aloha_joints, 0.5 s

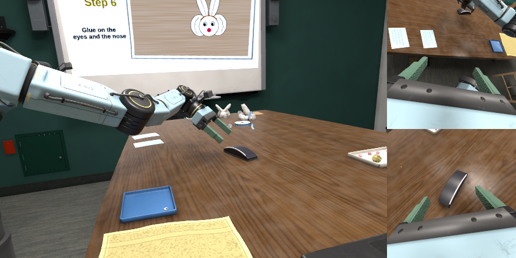R joints 61 24 -44 49 0 -95 -92, 616 -464 73, 12 -74 -66, -99 -17 0, 110. L joints 52 40 -41 121 -100 73 5, 430 68 213, 26 -71 -65, -89 -44 13, 110. Torso joints 178. Camera -171 -833 298, 82 52 -22, 52 -85 -7
[0.914, 0.705, -0.710, 2.116, -1.753, 1.277, 0.083, 1.00, 1.058, 0.423, -0.767, 0.862, 0.003, -1.659, -1.601, 1.00, 0.178]

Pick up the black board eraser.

[0.913, 0.705, -0.710, 2.116, -1.752, 1.277, 0.082, 1.00, 1.075, 0.399, -0.776, 0.768, -0.008, -1.604, -1.581, 1.00, 0.178]
